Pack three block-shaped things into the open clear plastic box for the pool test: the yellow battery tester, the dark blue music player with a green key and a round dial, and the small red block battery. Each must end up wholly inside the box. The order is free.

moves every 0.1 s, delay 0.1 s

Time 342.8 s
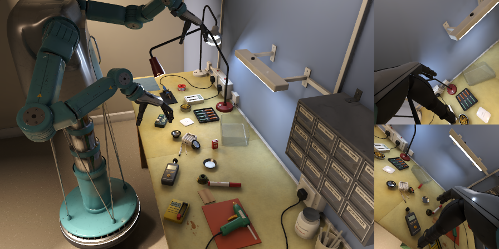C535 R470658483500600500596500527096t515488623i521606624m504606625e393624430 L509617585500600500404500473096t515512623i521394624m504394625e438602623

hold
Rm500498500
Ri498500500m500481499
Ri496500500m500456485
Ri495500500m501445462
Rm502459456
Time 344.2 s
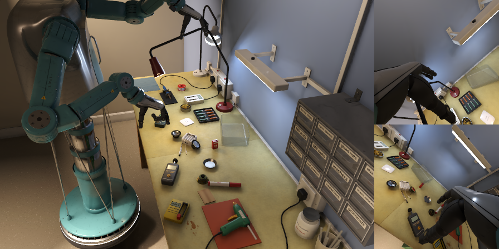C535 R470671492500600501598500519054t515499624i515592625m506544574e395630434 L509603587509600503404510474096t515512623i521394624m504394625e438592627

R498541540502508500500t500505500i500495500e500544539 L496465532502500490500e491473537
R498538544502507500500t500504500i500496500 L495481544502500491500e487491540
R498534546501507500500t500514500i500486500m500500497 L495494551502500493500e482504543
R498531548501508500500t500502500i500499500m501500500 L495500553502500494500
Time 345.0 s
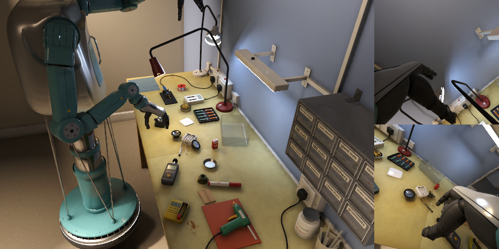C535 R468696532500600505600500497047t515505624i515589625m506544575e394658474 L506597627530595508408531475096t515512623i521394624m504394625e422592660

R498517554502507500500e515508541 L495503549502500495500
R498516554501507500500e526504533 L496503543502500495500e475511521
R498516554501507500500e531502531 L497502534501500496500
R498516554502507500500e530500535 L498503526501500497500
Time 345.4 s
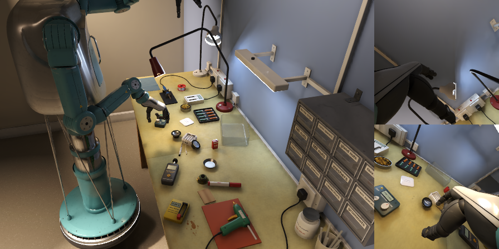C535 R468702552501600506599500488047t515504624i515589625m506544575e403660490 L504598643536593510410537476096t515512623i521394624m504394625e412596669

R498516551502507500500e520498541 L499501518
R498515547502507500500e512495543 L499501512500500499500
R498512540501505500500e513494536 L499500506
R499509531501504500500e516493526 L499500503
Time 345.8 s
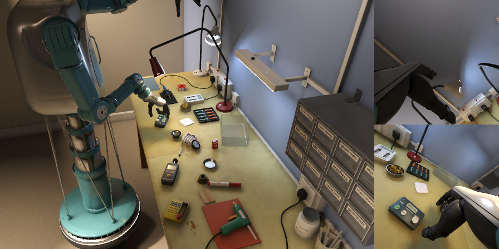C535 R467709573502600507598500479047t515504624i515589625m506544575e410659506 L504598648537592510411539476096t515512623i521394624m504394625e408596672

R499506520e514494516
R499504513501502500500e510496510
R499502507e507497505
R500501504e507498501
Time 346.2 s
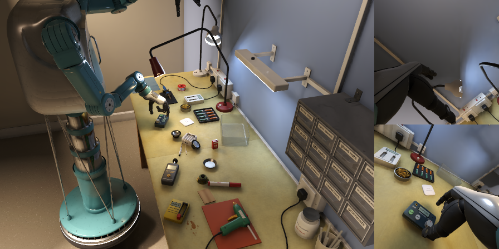C535 R467710578503600508597499476047t515504624i515589625m506544575e415657511 L504598649537592510411539476096t515512623i521394624m504394625e408597672

L501500500
hold
hold
hold
R503512505e510496504
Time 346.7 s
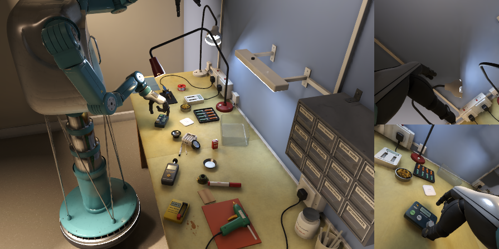C535 R467710578502600508597500476047t515504624i515589625m506544575e416656511 L504598649537592510411539476096t515512623i521394624m504394625e408597672

R506523509e518492510
R506527508e518491510
R503523504e512494507
R500517500e508496504
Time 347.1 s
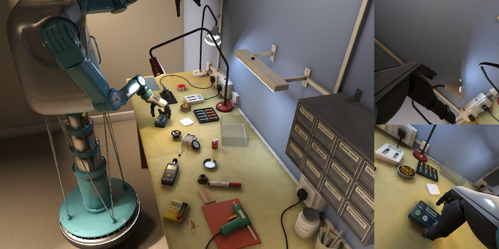C535 R469719581503600508597499476047t515504624i515589625m506544575e422653515 L504598649537592510411539476096t515512623i521394624m504394625e408597672

R500512500e506497502
R500507500e505497501
R500503500e504498500
hold
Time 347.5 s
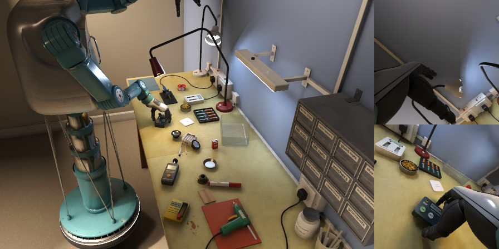C535 R468723581502600508597500476047t515504624i515589625m506544575e425652516 L504598649537592510411539476096t515512623i521394624m504394625e408596672

hold
hold
Rt500506500i500495500
Rt500512500i500489500
Rt500512500i500488500
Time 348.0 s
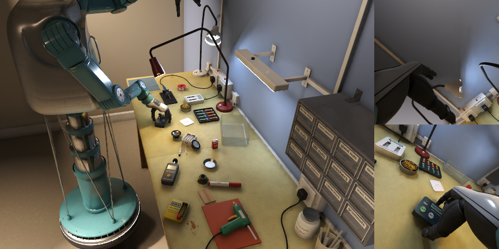C535 R469723581502600508597500476039t515510624i515584625m506544575e425652516 L504598649537592510411539476096t515512623i521394624m504394625e408597672

Rt500501500i500499500
Rt500504500i500496500m500500498
Rt500510499i501490499m500500497
Rt501515498i502485498m500500497
Ri501487498m500500497
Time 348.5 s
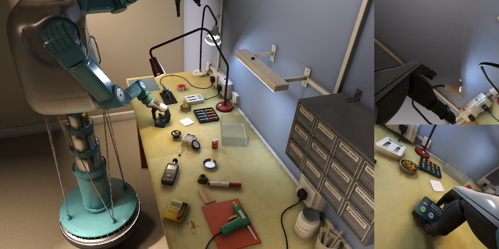C535 R468724581502600508597500476031t515515624i515579625m506544572e425652516 L504598649537592510411539476096t515512623i521394624m504394625e408597672

Rt501515498i501485498m500500497
Rm500500497
Rm500500497
Rm501500497
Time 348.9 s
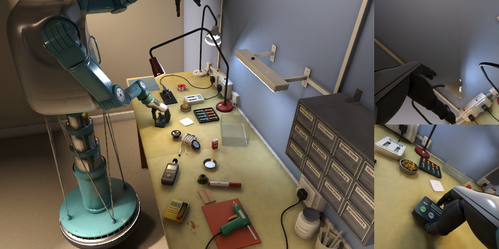C535 R468724581502600508597500476031t515515624i515579625m506544569e425652516 L504598649537592510411539476096t515512623i521394624m504394625e408596672

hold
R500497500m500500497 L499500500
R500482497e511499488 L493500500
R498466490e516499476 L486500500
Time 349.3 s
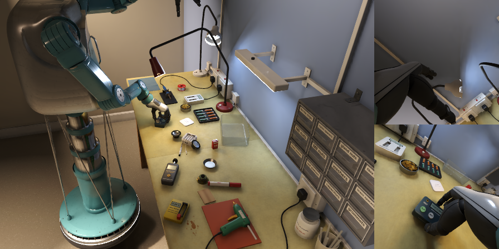C535 R469721581502600508597500476031t515515624i515579625m506544565e426652514 L503598649537592510411539476096t515512623i521394624m504394625e407597672

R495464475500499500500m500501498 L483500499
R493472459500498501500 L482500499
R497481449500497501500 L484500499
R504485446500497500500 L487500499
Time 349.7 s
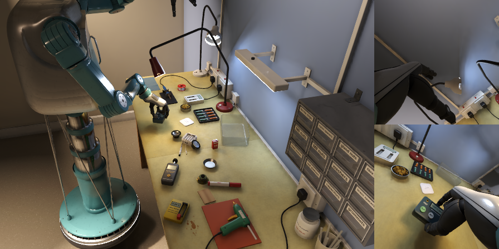C535 R467709569502600509598500478024t515520624i515573625m506545563e429653495 L497598648538592510411539476096t515512623i521394624m504394625e403597675

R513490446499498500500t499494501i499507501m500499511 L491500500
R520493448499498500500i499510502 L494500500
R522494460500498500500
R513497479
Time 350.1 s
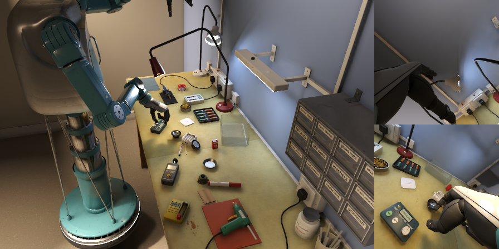C535 R473705547502600509598500482023t515521624i515574625m506543573e431650475 L493598648537592510411539476096t515512623i521394624m504394625e401597676

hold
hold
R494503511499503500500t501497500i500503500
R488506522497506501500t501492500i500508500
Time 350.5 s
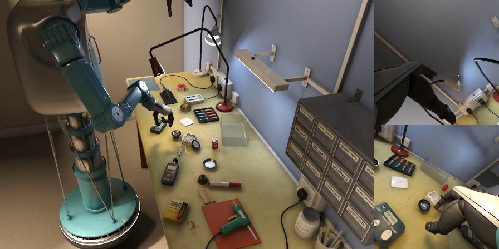C535 R475705545502600509598500482026t515519624i515575626m506544574e431650475 L493598648537592510411539476096t515512623i521394624m504394625e401597676

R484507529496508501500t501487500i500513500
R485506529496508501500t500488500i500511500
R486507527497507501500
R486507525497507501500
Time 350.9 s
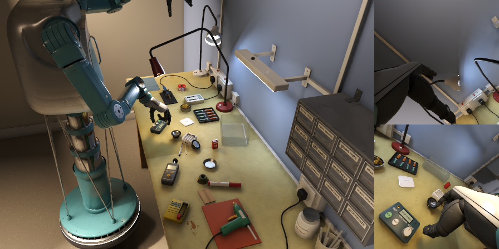C535 R468708557501600503595500470046t515505624i515588626m506544574e428654491 L493598648537592510411539476096t515512623i521394624m504394625e401597676

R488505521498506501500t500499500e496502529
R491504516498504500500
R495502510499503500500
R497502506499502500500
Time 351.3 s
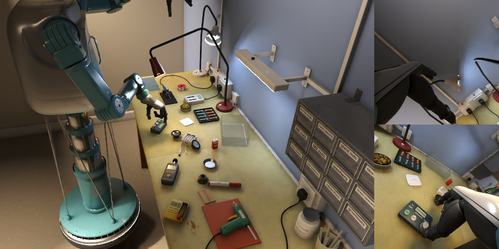C535 R464710564500600500593500464047t515504624i515589626m506544574e426655501 L493598648537592510411539476096t515512623i521394624m504394625e401597676

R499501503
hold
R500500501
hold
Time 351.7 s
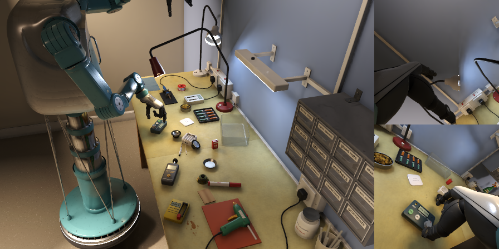C535 R463710565500600500593500463047t515504624i515589626m506544574e426655502 L493598648537592510411539476096t515512623i521394624m504394625e401597676

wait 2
R504512505
R507523510
R506527509
R503524504
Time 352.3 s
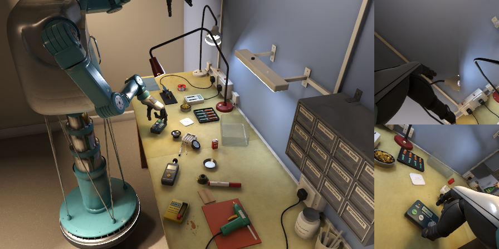C535 R465718568500600500593500463047t515504624i515589626m506544574e425654507 L493598648537592510411539476096t515512623i521394624m504394625e401597676

R500519501
R500513500
R500507500
hold
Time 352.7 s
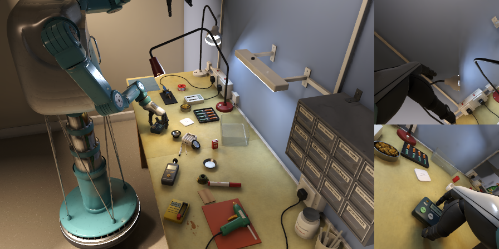C535 R466724568500600500593500463047t515504624i515589626m506544574e424654509 L493598648537592510411539476096t515512623i521394624m504394625e401597676

hold
R500500500t500502500i500498500
Rt500508500i500493500
Rt500512500i500489500
Rt500511500i500489500
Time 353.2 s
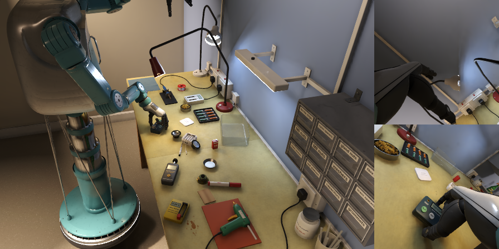C535 R466724568500600500593500463038t515511625i515582626m506544574e424654509 L493598648537592510411539476096t515512623i521394624m504394625e401597676

Rt500501500i500499500
Rt500504499i500496499m500500499
Rt501510499i501490499m500500497
Rt501513498i501487498
Rm500500497
Rt500516498i501485498m500500497
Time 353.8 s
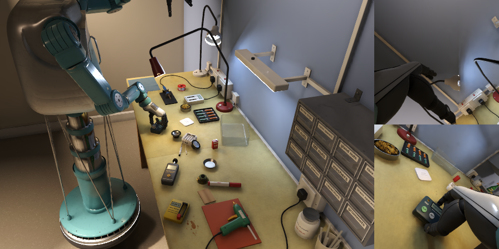C535 R466724568500600500593500463032t515514624i515578625m506544571e424654509 L493598648537592510411539476096t515512623i521394624m504394625e401597676

Rm500500497
Rm500500497
hold
Rt501515498m500500497
R500490498
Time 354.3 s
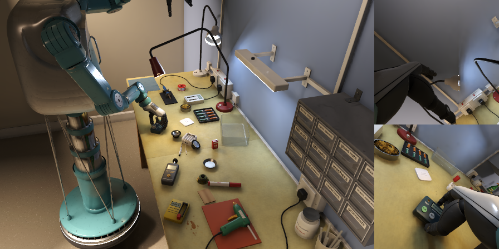C535 R466724568500600500593500463031t515515624i515578625m506544567e424654509 L493598648537592510411539476096t515512623i521394624m504394625e401597676

R500471495m500500497e508499486
R502461484500498500500
R504465467500496500500
R508474452500495501500m500501499
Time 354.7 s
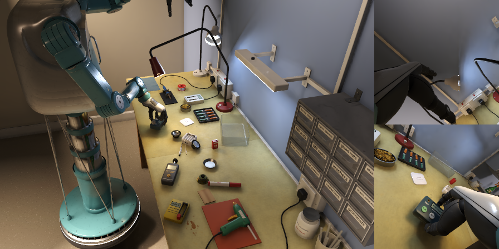C535 R466712564500600500594500465031t515515624i515578625m506544564e427654498 L493598648537592510411539476096t515512623i521394624m504394625e401597676

R513480447500494500500e509492441
R521485448500493500500e512487445
R530490452499493500500e513483452
R540493460499494500500e515481463
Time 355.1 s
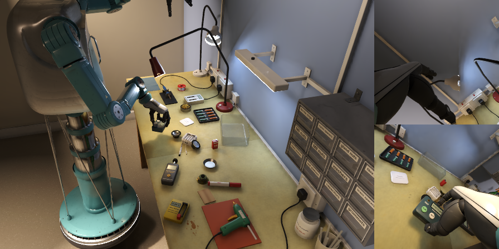C535 R475704540500600500597500475032t515515624i515578625m506545563e431650475 L493598648537592510411539476096t515512623i521394624m504394625e401597676

R548494470500495500500
R554495482500495500500
R557496494500496500500
R557497504500496500500
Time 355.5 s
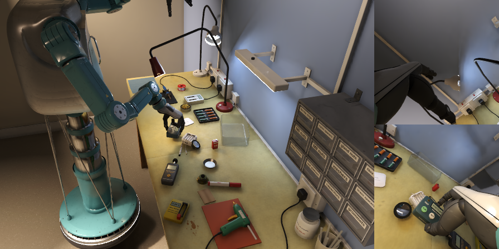C535 R493703531500600500598500481032t515515624i515578625m506545563e439643471 L493598648537592510411539476096t515512623i521394624m504394625e401597676

R557497511500497500500e527488526
R557497515500497499500e527486533
R556497517500497499500e526485539
R550498516
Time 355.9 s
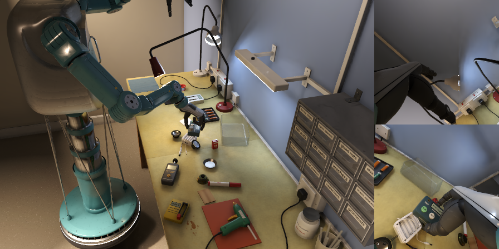C535 R517702536500600500599500486032t515515624i515578625m506545563e450638484 L493598648537592510411539476096t515512623i521394624m504394625e401597676

R541498514500498500500
R528499510
R515499506500499499500
R506500503
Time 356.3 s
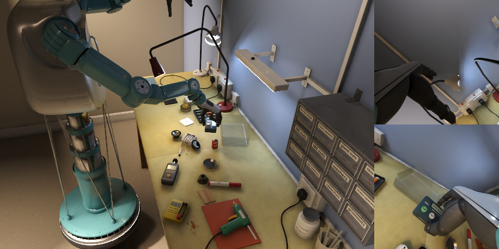C535 R532701541499600500599501488032t515515624i515578625m506545563e455633496 L493598648537592510411539476096t515512623i521394624m504394625e401597676

hold
R500500500
hold
hold
Re503497498
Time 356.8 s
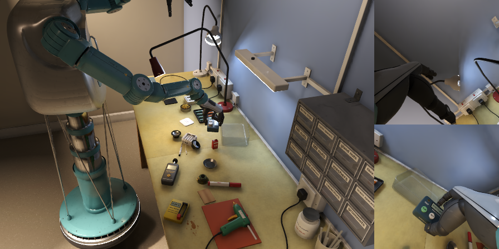C535 R533701541500600500599500489032t515515624i515578625m506545563e455633497 L493598648537592510411539476096t515512623i521394624m504394625e401597676

Re506492496
Re509488496
Re510486496
Re510486497
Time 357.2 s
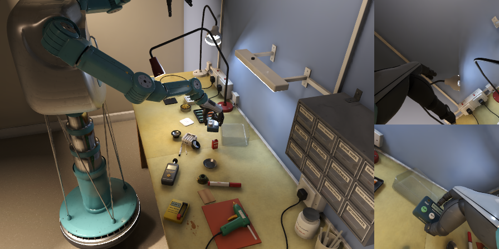C535 R533701541500600500599500489032t515515624i515578625m506545563e459629496 L493598648537592510411539476096t515512623i521394624m504394625e401597676

Re509486498
Re509486500
Re508486501
hold
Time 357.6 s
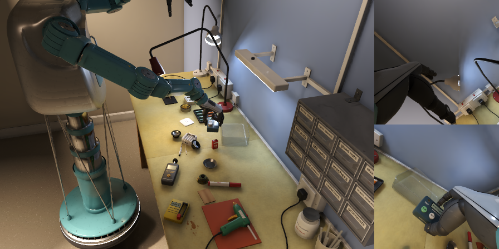C535 R533701541500600500599500488032t515515624i515578625m506545563e462623495 L493598648537592510411539476096t515512623i521394624m504394625e401597676

hold
hold
hold
L500501500
Re503500497 L500503500e502507499
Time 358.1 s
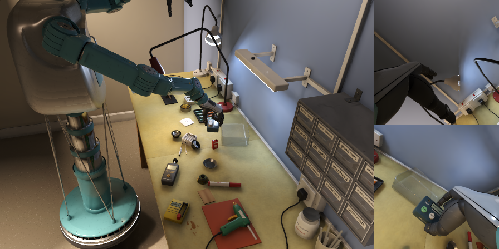C535 R533701541500600500599500488032t515515624i515578625m506545563e462622495 L493598648537592510411539476096t515512623i521394624m504394625e401597676

R500499500 L500506500e503512498
Re504503493 L500508500e503514498
Re503505493 L500508500e502513499
Re504506492 L500510500e503514499
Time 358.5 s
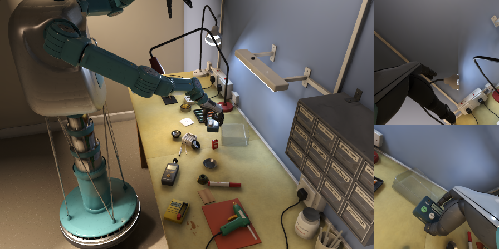C535 R533701541500600500599500488032t515515624i515578625m506545563e464624493 L493601648537592510411539476096t515512623i521394624m504394625e402602676

Re505506492 L500512500e503516499
Re505507491 L500514500e503518499
R500499501e505508491 L500515500e503519500
Re506509490 L500516500e503520500
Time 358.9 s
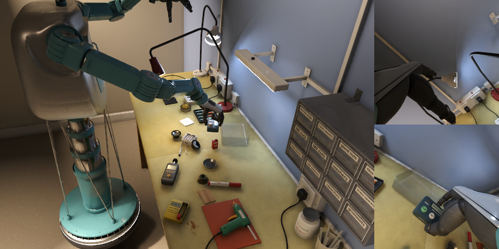C535 R533701541500600500599500489032t515515624i515578625m506545563e466627490 L493607648537592510411539476096t515512623i521394624m504394625e403610675

Re506510490 L500518500e504522500
R500499500e506511490 L500519500e504523500
Re506511490 L500520500e504524500
Re507512490 L500521500e504525500
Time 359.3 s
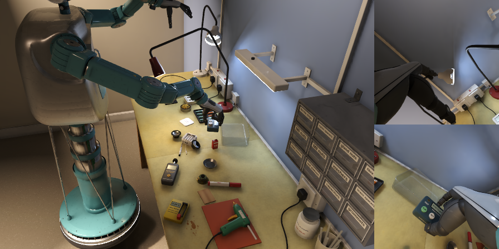C535 R533701541500600500599500488032t515515624i515578625m506545563e468631486 L493616648537592510411539476096t515512623i521394624m504394625e404619675

Re507512490 L500522500e505526500
Re507513491 L500523500e505527500
Re507513492 L500523500e505526501
Re507513492 L500523500e505526501
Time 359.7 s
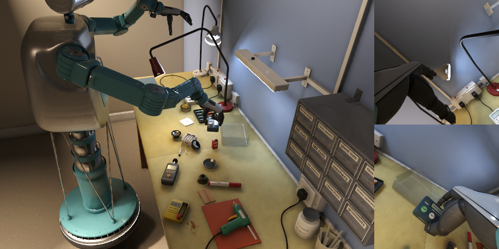C535 R533701541500600500599500488032t515515624i515578625m506545563e471637482 L493626648537592510411539476096t515512623i521394624m504394625e406630676

Re507513492 L500524500e505527501
Re507513493 L500525500e505528501
Re507514493 L500524500e505527501
Re507514494 L500524500e505527501
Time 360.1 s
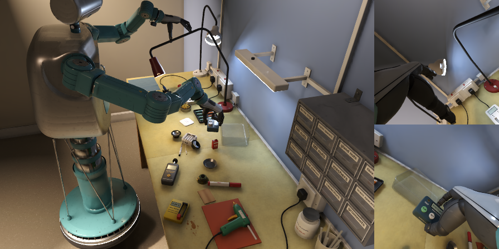C535 R533701541500600500599500488032t515515624i515578625m506545563e475642479 L493635648537592510411539476096t515512623i521394624m504394625e408642676

Re507514494 L500524500e505527501
Re507513495 L500524500e505527501
Re507513495 L500523500e505526501
Re507513496 L500521500e506524501
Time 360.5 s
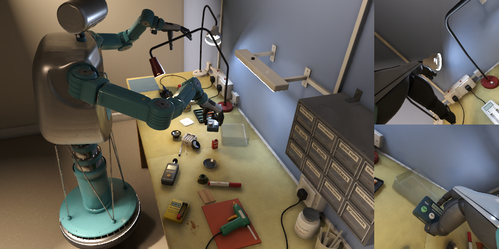C535 R533701541500600500599500488032t515515624i515578625m506545563e477648477 L493644648537592510411539476096t515512623i521394624m504394625e410653677

Re507513496 L500521500e506524502
Re508514496 L500520500e507524502
Re508515496 L500519501e508524502
R500500500e508515497 L500518500e509524501
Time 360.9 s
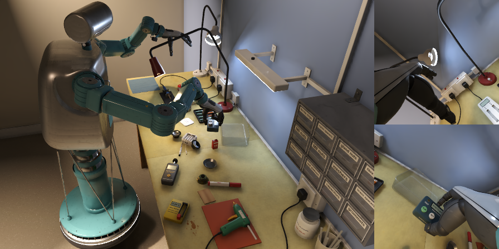C535 R533701541500600500599500488032t515515624i515578625m506545563e481654475 L493653648537592510411539476096t515512623i521394624m504394625e412663678

Re508513498 L500517500e509522501
Re507511498 L500515500e507520501
Re506509499 L500514500e506517501
R500500500e505508499 L499513499e505515500
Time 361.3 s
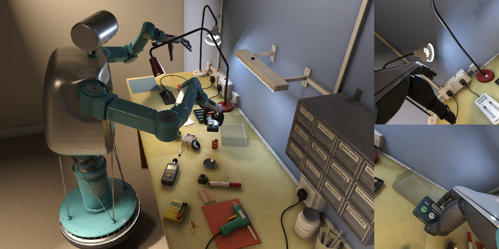C535 R533701541500600500599500488032t515515624i515578625m506545563e484659475 L494659648537592510411539476096t515512623i521394624m504394625e415672678

R500501500e504508499 L499512500e504514500
Re504507500 L500510500e503512500
L500508500e503510500
L499506500e503508500
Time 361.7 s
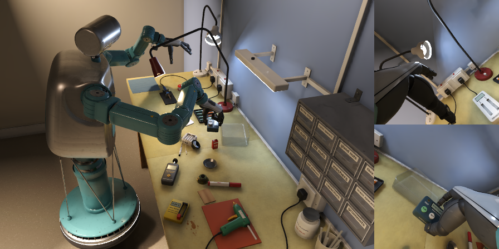C535 R533701541500600500599500488032t515515624i515578625m506545563e485662474 L493663648537592510411539476096t515512623i521394624m504394625e417677678

R500501500 L499504500e503507499
hold
hold
hold
